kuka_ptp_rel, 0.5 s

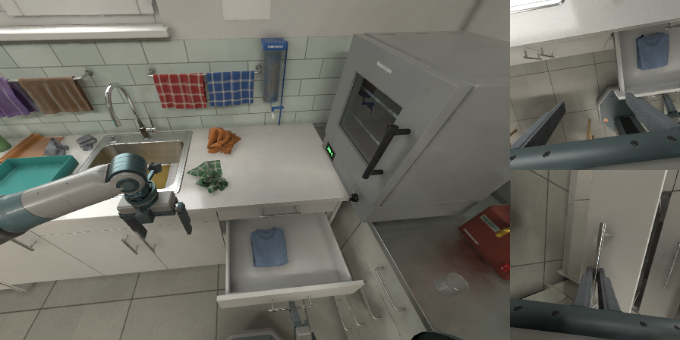R joints -5 30 -79 84 -65 -64 27, 293 -173 657, 82 0 -57, 57 1 82, 12. L joints 60 51 -70 129 73 -98 74, 455 242 1058, 0 0 -100, 0 -100 0, 128. Torso joints 901. Base. Head -5 45. Camera 135 -7 1628, 70 -6 -71, -9 -100 0

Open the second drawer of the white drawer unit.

R: PTP_REL {A1 -1.00, A2 0.02, A3 -0.23, A4 -0.03, A5 -1.03, A6 -0.65, A7 0.58}
R: GRIP(0.0)
